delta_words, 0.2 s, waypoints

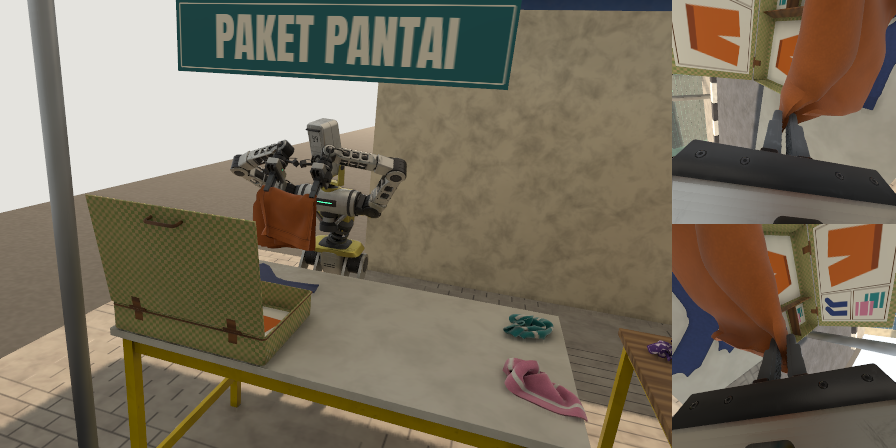R -247 413 1832, -25 71 -66, -25 -71 -66, 9. L -65 413 1765, -25 71 -66, 25 71 66, 7. Base. Camera 808, 2 28 96, 100 -6 0

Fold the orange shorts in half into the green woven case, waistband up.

R left 1 down 2 near 3 tipaway 0 close 4 L left 1 down 2 near 3 tipaway 0 close 1 B540500502
